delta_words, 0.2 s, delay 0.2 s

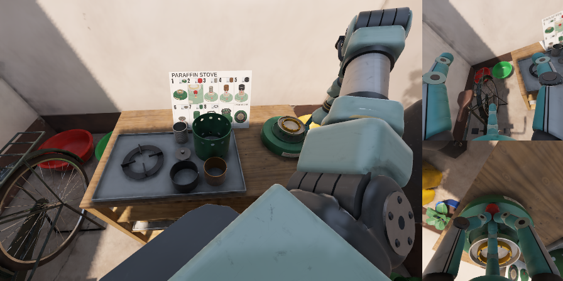R 464 558 518, 0 100 0, -98 0 -21, 6, tips 0 -11 147, 9 6 146, -9 5 146. L -523 122 83, -23 35 91, 96 -5 26, 142, tips 0 82 147, 71 -41 147, -71 -41 147. Base. Head -38 49. Camera 1516, 0 75 66, 100 0 0

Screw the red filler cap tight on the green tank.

R down 13 cw 33 open 1t500500499i500500500m500500500 L right 0 B500500500 E500500
